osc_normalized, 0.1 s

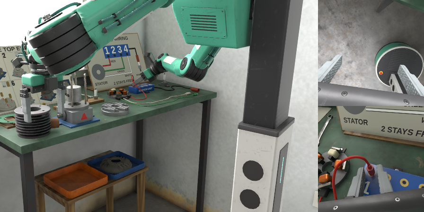R 733 -431 54, 76 24 -61, 31 -95 0, 24. L 408 423 149, 0 0 -100, 0 -100 0, 110. Base. Camera -439 1086 473, 53 -80 -27, -83 -56 3

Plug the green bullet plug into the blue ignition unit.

[-0.005, -0.002, 0.005, 0.000, 0.000, 0.000, 0.57, 0.000, 0.000, 0.000, 0.000, 0.000, 0.000, -1.00, 0.000, 0.000, 0.000]
